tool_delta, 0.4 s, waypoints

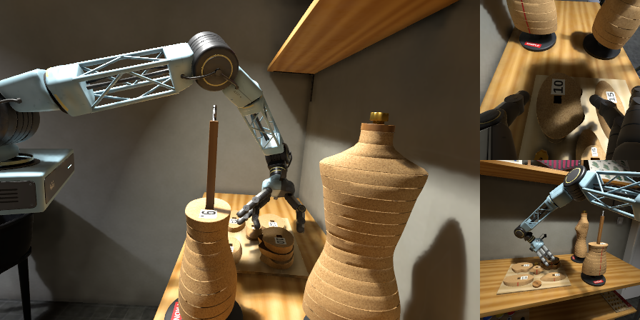R 147 340 780, -3 70 -71, -100 -1 3, 114, tips 0 -70 176, 30 125 157, 0 68 178, -30 125 157. Camera 449, 1 17 98, 100 -7 0

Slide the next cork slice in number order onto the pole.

R476499525500500500492t500504500i500500499m500494500r500500499
